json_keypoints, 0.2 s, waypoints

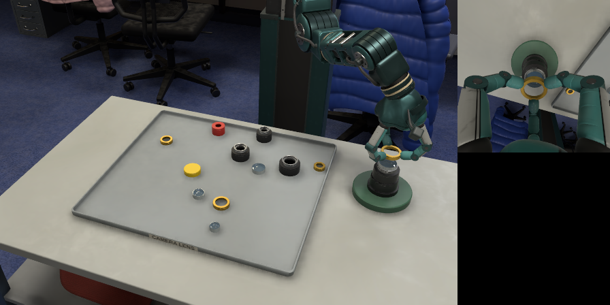R 463 338 110, 0 0 -100, -15 -99 0, 37, tips 0 -27 136, 24 14 135, -23 13 135. Base. Camera 1368 308 755, -75 -28 -60, -34 94 -1
{"arm": {"points": [463.5, 338.0, 229.8, 467.3, 366.4, 109.9, 459.0, 310.2, 109.8], "thumb": [0.0, -26.5, 135.8], "index": [23.6, 13.6, 135.3], "middle": [-22.8, 13.2, 135.3]}, "base": [0.0, 0.0, 0.000]}

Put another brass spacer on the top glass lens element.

{"arm": {"points": [463.5, 337.8, 226.7, 466.3, 359.2, 106.8, 460.1, 317.6, 106.7], "thumb": [0.0, -10.4, 126.3], "index": [1.4, 1.1, 119.1], "middle": [-1.9, 1.2, 120.3]}}
